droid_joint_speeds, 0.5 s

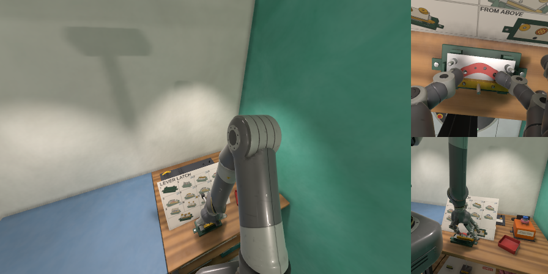R joints 5 29 13 146 25 -10 57, 415 67 71, 22 8 -97, 33 -94 0, 47, tips 0 -36 176, 30 96 176, 0 34 177, -30 102 174. Torso joints 820. Base. Camera 28 143 909, 82 -13 -56, -15 -99 0

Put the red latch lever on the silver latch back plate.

[0.01, 0.03, 0.01, -0.01, 0.00, -0.03, 0.01, 0.79, 0.000, 0.000, 0.000, 0.000, 0.000, 0.000, 0.000, 0.000, 0.000, 0.000, 0.000, 0.000, 0.000, 0.000, 0.000, 0.000]
